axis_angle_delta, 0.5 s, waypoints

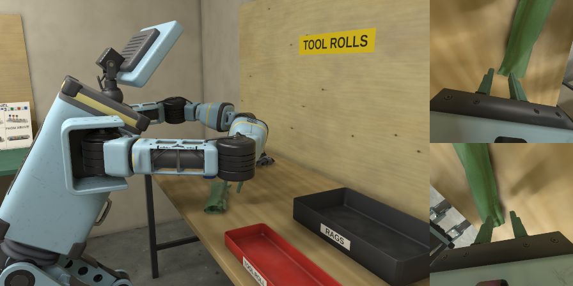R 487 -137 72, -22 13 -97, 86 -44 -25, 37. L 569 21 65, -21 9 -97, -86 46 23, 32. Base. Camera 11 -1136 501, 37 90 -24, 92 -39 -2

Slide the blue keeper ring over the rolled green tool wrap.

right position: -0.3 2.6 1.7; rotation: 0.06 -1.00 -0.04 7.6; gripper: 5.5
left position: 0.2 5.0 1.8; rotation: -0.94 -0.34 0.08 7.9; gripper: 4.3
base: 0.0 0.0 0.0
